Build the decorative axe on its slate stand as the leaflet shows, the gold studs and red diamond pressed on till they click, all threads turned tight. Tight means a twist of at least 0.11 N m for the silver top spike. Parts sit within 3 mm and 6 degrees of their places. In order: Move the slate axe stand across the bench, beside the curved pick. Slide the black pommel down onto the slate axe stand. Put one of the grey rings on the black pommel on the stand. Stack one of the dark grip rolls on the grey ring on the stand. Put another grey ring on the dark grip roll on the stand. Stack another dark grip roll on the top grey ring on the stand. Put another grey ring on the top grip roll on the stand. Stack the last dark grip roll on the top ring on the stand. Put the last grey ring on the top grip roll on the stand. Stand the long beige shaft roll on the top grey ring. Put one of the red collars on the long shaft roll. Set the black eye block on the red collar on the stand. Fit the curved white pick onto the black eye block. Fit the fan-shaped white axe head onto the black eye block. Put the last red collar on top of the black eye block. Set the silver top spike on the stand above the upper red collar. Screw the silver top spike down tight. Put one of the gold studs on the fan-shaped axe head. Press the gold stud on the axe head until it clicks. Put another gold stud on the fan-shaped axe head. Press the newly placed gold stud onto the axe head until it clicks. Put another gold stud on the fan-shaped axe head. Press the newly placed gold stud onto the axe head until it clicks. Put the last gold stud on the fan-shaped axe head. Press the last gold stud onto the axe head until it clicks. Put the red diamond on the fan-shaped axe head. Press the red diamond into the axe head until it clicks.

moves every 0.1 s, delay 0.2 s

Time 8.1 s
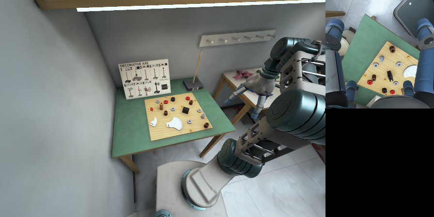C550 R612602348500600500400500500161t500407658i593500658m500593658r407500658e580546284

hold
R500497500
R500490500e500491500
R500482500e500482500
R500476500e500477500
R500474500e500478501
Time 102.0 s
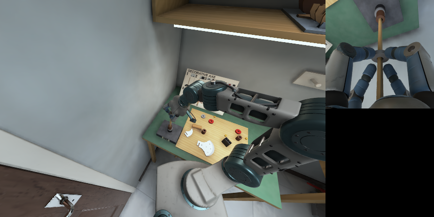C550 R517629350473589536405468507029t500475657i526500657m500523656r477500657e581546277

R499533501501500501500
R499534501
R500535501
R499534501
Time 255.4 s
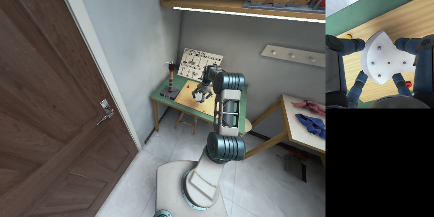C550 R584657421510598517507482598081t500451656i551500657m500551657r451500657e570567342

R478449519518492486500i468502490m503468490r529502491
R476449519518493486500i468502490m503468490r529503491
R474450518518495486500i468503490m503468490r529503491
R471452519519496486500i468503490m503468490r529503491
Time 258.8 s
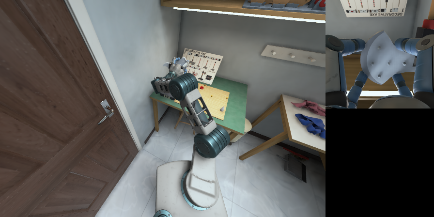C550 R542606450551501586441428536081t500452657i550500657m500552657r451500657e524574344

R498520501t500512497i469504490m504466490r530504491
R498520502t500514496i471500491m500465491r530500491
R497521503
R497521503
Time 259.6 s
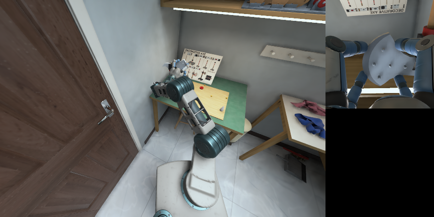C550 R542610450551497586443425532081t500458655i550500657m500557658r451500657e522578346

R496516504
R496513503
R496510503
R496506503
R496502503
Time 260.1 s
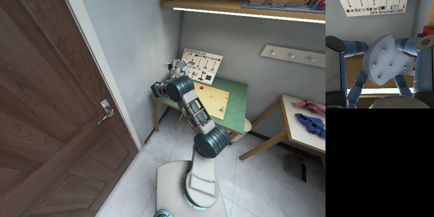C550 R542610449551498586442425533081t500457655i550500657m500557658r451500657e522577345

R496498503
R496495503495499496500
R496491502495499498500
R496487501492500502500
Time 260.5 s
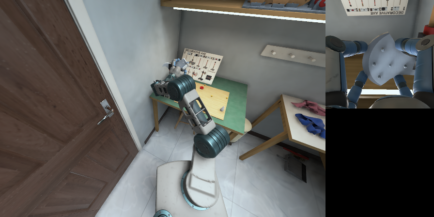C550 R542608449551501586440429536081t500457656i550500657m500556658r451500657e524574343

R497484501487500507500
R498485501484500510500
R501488501485500510500
R500492501489500508500
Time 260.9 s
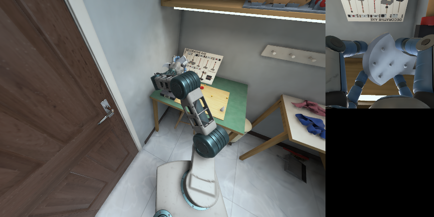C550 R542603450551518584446431548081t500457656i551500657m500556658r452500657e528566339

R500496500494500504500
hold
hold
R500500500
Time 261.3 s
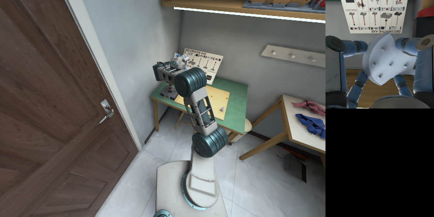C550 R541601450549531582450433555081t500457656i551500657m500556658r452500657e530563337

hold
R501500502499497499500
R503501503498493498500
R507502505497490497500
R507502506496487497500i469499492m501464491r528499492
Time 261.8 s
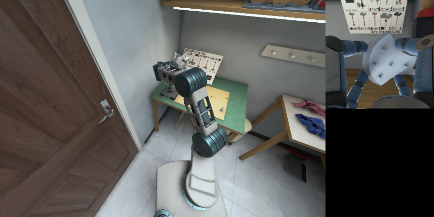C550 R542601450547531583448434554081t500457656i551500657m500556658r452500657e532562336

R506502506497488497500i469499492m501464491r528499492
R505501504498491497500i469499491m501464491r528499492
R502500502499494498500i469499491m501464491r528499492
Ri469499491m501464491r528499492
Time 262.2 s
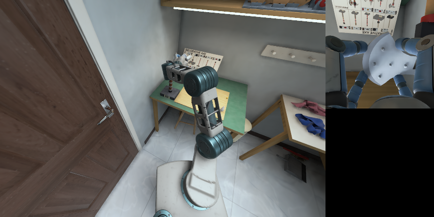C550 R544602453535533588437439548080t500457656i551500657m500556658r452500657e540560334

R501500500i469498491m501464491r528498492
Ri469498491m501464491r528498492
R500500500i469498491m501464491r528498492
R500500500i469498491m501464491r528498492
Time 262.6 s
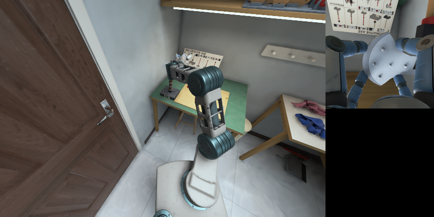C550 R544602453532533589435440546080t500457656i551500657m500556658r452500657e542559333

R500502499499500500500i469498491m501464491r528498492
R499505499i469498491m501464491r528498492
R500507500i469498491m502464491r528498492
R500507501i469498491m502464491r528498492
R501505502i469498491m502464491r528498492
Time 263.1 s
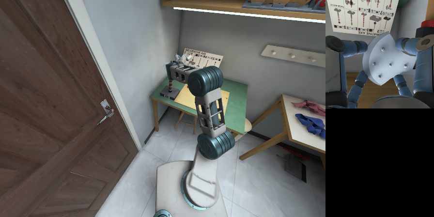C550 R544604453532534589435440546080t500457656i551500657m500556658r452500657e541559333

R500504502502501499500i469498491m502464491r528498492
R500504500507501497500i469498491m502464491r528498492
R500505499512500495500i469498491m502464491r528498492
R500507499515500494500i469498491m502464491r528498492
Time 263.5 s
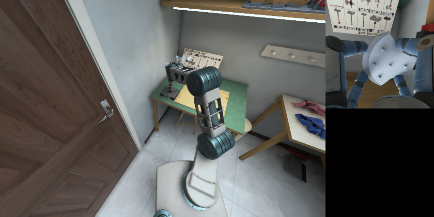C550 R544605453533529590434439544081t500457656i551500657m500556658r452500657e540561335

R500507499514501494500i469497491m502464491r528497492
R500506500512501495500i469497491m502464491r528497492
R500505500509500495500i469497491m502464491r528497492e493517509
R500504500505500497500i469497491m502464491r528497492
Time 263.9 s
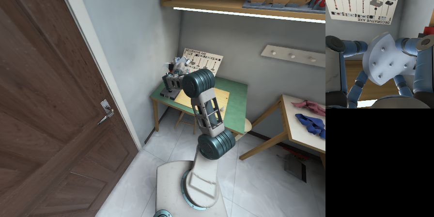C550 R544607453534509594430436531081t500457656i551500657m500556658r452500657e536565338

Ri469497491m502464491r528497492
R500499501i469497491m502465491r528497492
Ri469497491m502465491r528497492
R500500501i469497491m502465491r528497492
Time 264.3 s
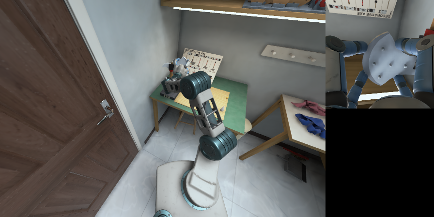C550 R544607452534504594428437528080t500457656i551500657m500556658r452500657e536568339

R500502501500501499500i469497491m502465491r528497492
R499506501500501498500i469497491m502465491r528497492
R499510501500502498500i469497491m502465491r528497492
R499511502i469497491m502465491r528497492
R499512502500501499500i469497491m502465491r528497492
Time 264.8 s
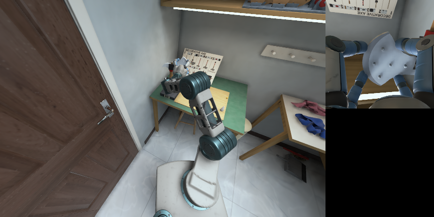C550 R544609452534503594427438528080t500457656i551500657m500556658r452500657e534570340

R499512502i469497491m503465491r528497492
R499511501500502499500i469497491m503465491r528497492
R498508499500504499500t500513497i469497491m503465491r528497492
R497505498499506499500i469497491m503465491r528497492
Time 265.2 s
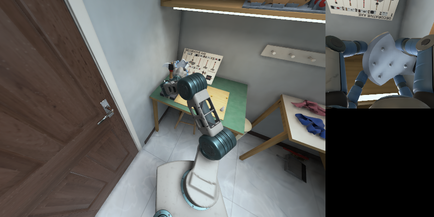C550 R544613452535502594427438529080t500457656i551500657m500556658r452500657e533572342

R496503497499508500500i469496491m503465492r528496492
R495502497499508500500i469496491m503466492r528496492
R496502497500507499500i468496491m503466491r528496492
R497501498500505499500t500513496i468496491m503466491r528496492
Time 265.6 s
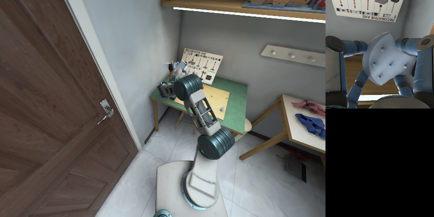C550 R543614451542502591430438534081t500457656i551500657m500556658r452500657e528575344

R498501500i468496491m503466491r528496492
Ri468496491m503466492r528496492
Ri468496491m503466492r528496492
Ri468496491m503466492r528496492
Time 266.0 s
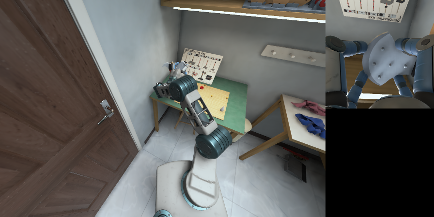C550 R542614450547502588431438538080t500457656i551500657m500556658r452500657e525576344

Rt500508498i480498496m502479496r517498496
Rt500501500i497500500m500496500r503500500
Rt500498500i502500500m500502500r498500500
Rt500496500i504500500m500504500r496500500
Rt500490500i507500500m500507500r493500500
Rt500488501i507500500m500507500r493500500
Ri505500500m500503500
Rt500496501i501500500m500497500r498500500
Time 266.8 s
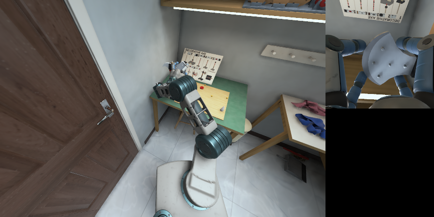C550 R542615450547502588431438538094t500449656i556500657m500561658r446500657e525576344

Ri499500500m500494500
hold
hold
Ri499500500
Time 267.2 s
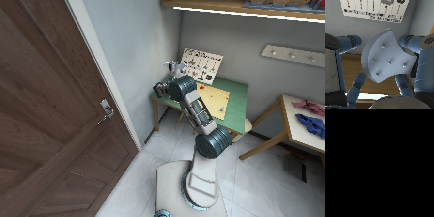C550 R542615450547502588431438538099t500443657i559500657m500560658r443500657e525576344

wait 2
R498500496
R495500491
R492500484499500500500
R491500479497499500500t500504500i496500500m500497500r504500500
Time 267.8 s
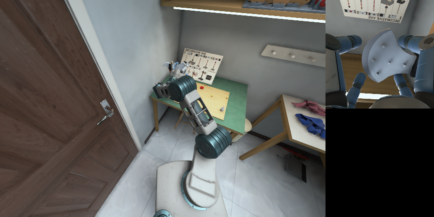C550 R541615448547502588431438538097t500443657i558500657m500558658r443500657e524576343

R494504474493498502500t500512500i488500500m500488500r512500500
R499510471488497505500t500512500i488500500r512500500
R508518471482495509500t500512500i488500500m500488500r512500500
R516525472478494513500t500510500i488500500m500488500r511500500
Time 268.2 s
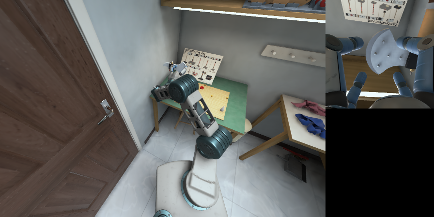C550 R539617438544512589432440542079t500452657i550500657m500550658r451500657e526569335

R524532478478494516500t500504500i494500499m500493499r507500499
R529537486479495519500t500501500i498500500m500497500r502500500
R533540495480496520500t500503500i495500499m500494499r506500499
R536538503482497519500t500512497i483500495m500483495r516500495
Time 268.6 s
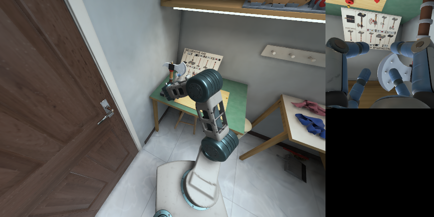C550 R547631429531545584441440554062t500460657i541500657m500541657r460500657e544557326

R537536510483497517500t500501500i499500500m500498500r502500500
R537534515484497516500t500499501i502500501m500502501
R537531517485497514500
R536527518486497512500
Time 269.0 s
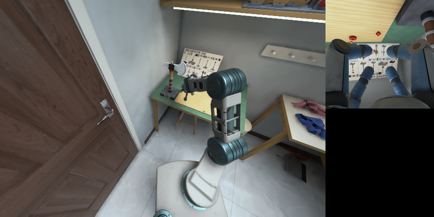C550 R561647431514570570454442567052t500464657i535500656m500534656r466500656e561559329

R530521515489497510500
R524515512492498507500
R514508507
R505503503499499501500
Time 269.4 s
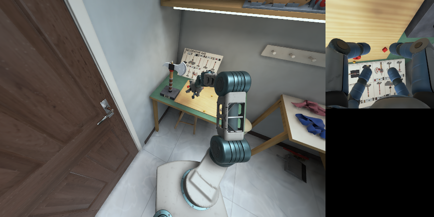C550 R573656437502581558459447575056t500463658i538500657m500537657r463500657e572566337

hold
hold
hold
B502500500
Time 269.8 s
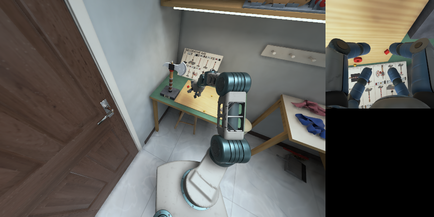C550 R574657438501582557459448575056t500463658i538500657m500537657r463500657e573567338

B510500499
B521500498
B534500496
B544500495
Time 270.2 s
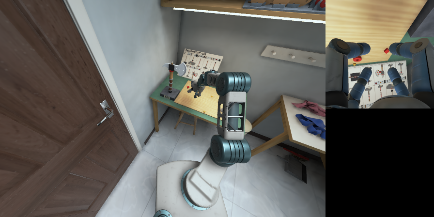C550 R574657438501582558459448575056t500463658i538500657m500537657r463500657e573567339

B553500494
B559500493
B562499493
R500500500 B562499493
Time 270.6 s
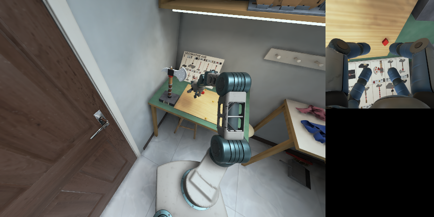C550 R574657438501582558459448575056t500463658i538500657m500537657r463500657e573567338

B560500495
B555500496
B547500495
B537500495
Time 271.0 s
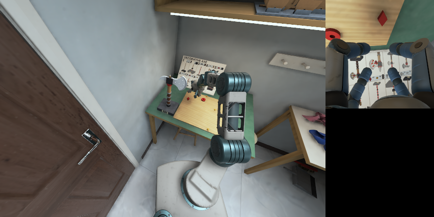C550 R574657437500582557459448575056t500463658i538500657m500537657r463500657e573567338

B526500497
B513500499
hold
hold
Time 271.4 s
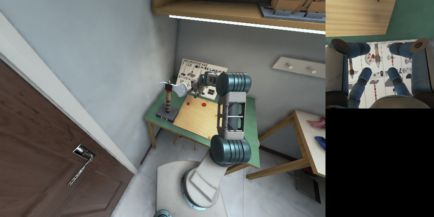C550 R574658437501582557459448575056t500463658i538500657m500537657r463500657e573567338

hold
hold
hold
R502501499499501500500
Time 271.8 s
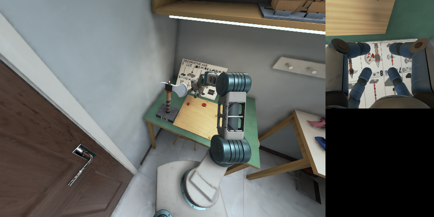C550 R574657437501582557459448575056t500463658i538500657m500537657r463500657e573567338

R510506494493503502500
R520513488487507504500
R531520481480511505500
R538525477475513506500
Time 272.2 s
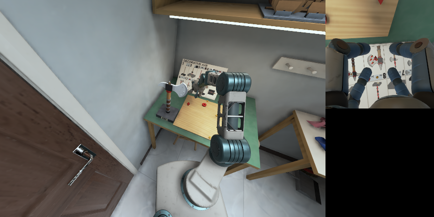C550 R578660435501587550464454581056t500463658i538500657m500537657r463500657e574568340

R541527476473515505500
R541527476473515504500
R532522480478512502500
R522516486484509501500
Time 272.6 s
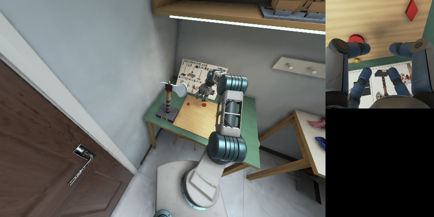C550 R595671424500599515485486598056t500463658i538500657m500537657r463500657e581579349

R511508493492505500500
hold
hold
hold
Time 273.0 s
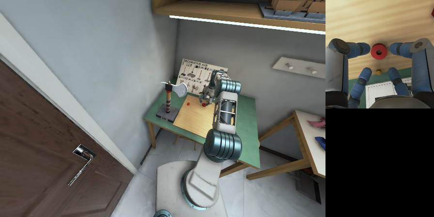C550 R601675420500600500494500600056t500463658i538500657m500537657r463500657e583587354

R500500500
R500504500
R500511499
R500517499
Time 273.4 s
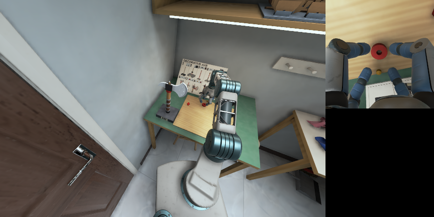C550 R601676420500600500494500600056t500463658i538500657m500537657r463500657e582587354

R500521499
R501519500
R500513500
R500506501500500500500
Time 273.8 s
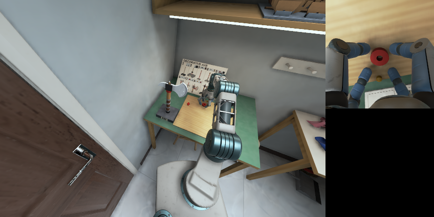C550 R601684419500600500494500600056t500463658i538500657m500537657r463500657e583590355

R500502500
hold
hold
Rt500512500i489500501m500488500r511500501
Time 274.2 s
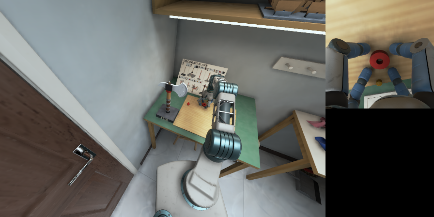C550 R601685420500600500494500600056t500463658i538500657m500537657r463500657e583591356

hold
Ri488500500m500489500r511500500
Rt500504498i495500498m500495498r505500498
Rt500506497i493500496m500491496r507500496
Ri493500497r507500497
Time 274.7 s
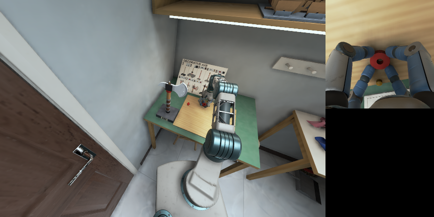C550 R601685420500600500494500600036t500473658i528500658m500528658r472500658e583591356

hold
Ri494500498m500493498r506500498
Rt500504499
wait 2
R500495500
R500488499
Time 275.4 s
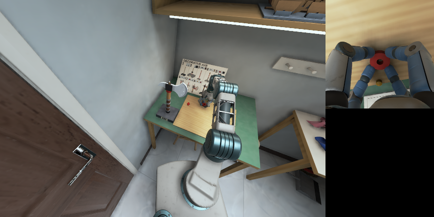C550 R601685420500600500494500600035t500474657i527500657m500527657r473500657e583591356

R498474496500497500500
R496462492500494500500
R493452486500488500500
R490446480499483500500
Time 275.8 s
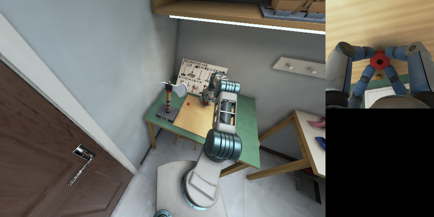C550 R600675418500600500489500599035t500473657i527500657m500527657r473500657e582584353

R487442476499480500500e496462469
R484441474499478500500
R482441474499477500500
R480442475499477501500
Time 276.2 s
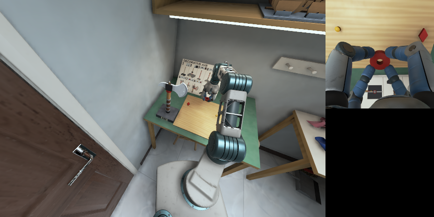C550 R595652409501600501463500593035t500473657i527500657m500527657r473500657e580568340

R477443475499478501500
R476444475499478500500t500505498m500492497
R472445476499478500500
R469447478499478500500
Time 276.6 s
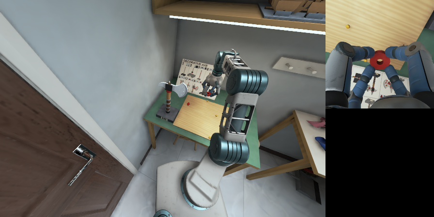C550 R586628398500600501435499576035t500473657i527500657m500527657r473500657e575556327

R467450480499479500500
R465452482498480500500e481490487
R459455484498480500500e477492492
R454457487499480500500
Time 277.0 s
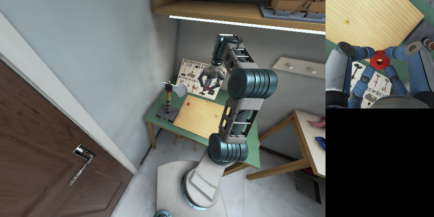C550 R572607390500600501416500554035t500474657i527500657m500527657r473500657e569551318

R449462490499479500500
R444468495499478500500
R439479502499478500500
R436488508499478500500
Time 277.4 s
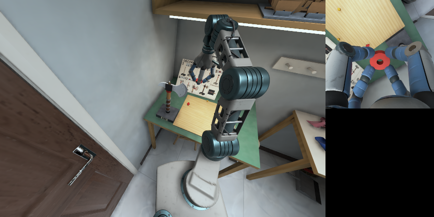C550 R552591386500600500403500526035t500474657i527500657m500527657r473500657e560549318

R437498514500477500500
R440507518500477500500
R449515518500479501500
R460518516500483501500
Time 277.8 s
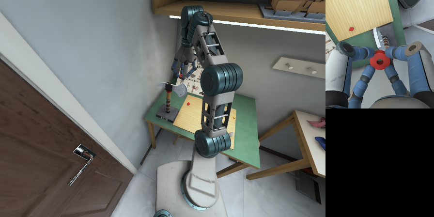C550 R526589391501600500400501494035t500474657i527500657m500527657r473500657e546553328

R477516510500490501500
R490513505500496500500
R497508502
hold
